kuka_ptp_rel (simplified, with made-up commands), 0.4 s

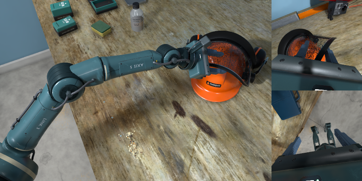R joints 150 -8 -127 47 -20 108 -135, 415 21 312, 0 0 -100, 0 -100 0, 110. L joints -34 145 -30 54 13 17 -51, 571 727 222, 73 53 -44, 36 -84 -42, 49. Torso joints 257. Camera 555 93 827, -27 57 -78, 93 35 -8

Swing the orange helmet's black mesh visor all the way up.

R: PTP_REL {A1 0.03, A2 0.07, A3 0.01, A4 0.27, A5 0.00, A6 -0.19, A7 0.06}
L: PTP_REL {A1 -1.33, A2 -0.64, A3 -0.11, A4 -3.24, A5 0.91, A6 3.03, A7 0.71}
L: GRIP(39.0)
